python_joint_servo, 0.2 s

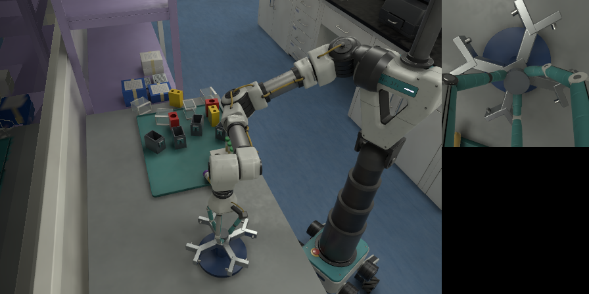R joints 60 35 -65 97 66 -99 83, 596 -163 125, -1 1 -100, 89 -46 -1, 32, tips 0 -21 198, 23 8 199, -18 14 198. Torso joints 445. Base. Camera 1022 299 1054, -50 -56 -66, -75 66 1
arm.servo_j([1.041, 0.603, -1.131, 1.695, 1.158, -1.725, 1.443])
arm.gripper.move(0.032)
arm.move_thumb(0.000, -0.021, 0.198)
arm.move_index(0.023, 0.008, 0.199)
arm.move_middle(-0.018, 0.014, 0.198)
torso.move(0.445)
base.move(0.000, 0.000, 0.000)

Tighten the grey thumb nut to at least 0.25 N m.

arm.servo_j([1.042, 0.593, -1.122, 1.677, 1.155, -1.730, 1.500])
arm.gripper.move(0.042)
arm.move_thumb(0.000, 0.016, 0.183)
arm.move_index(-0.034, -0.008, 0.172)
arm.move_middle(0.026, -0.019, 0.172)
